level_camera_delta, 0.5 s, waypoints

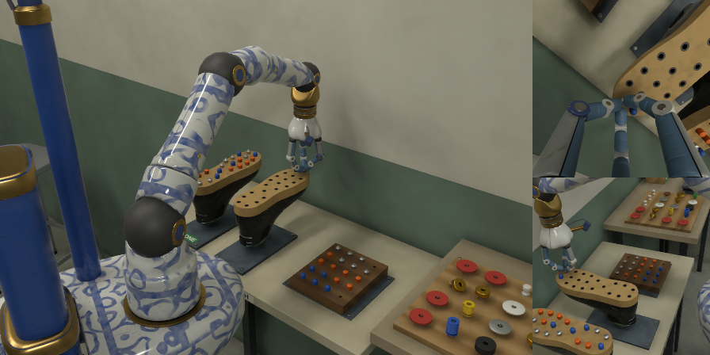R 86 682 1344, -1 100 -1, -89 0 46, 5, tips 0 -7 142, 12 6 145, -10 5 144. Base. Camera 862, -1 47 88, 100 2 0

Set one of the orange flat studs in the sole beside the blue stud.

R518471433500500500513t500491505i504503501m495504502 B500500500
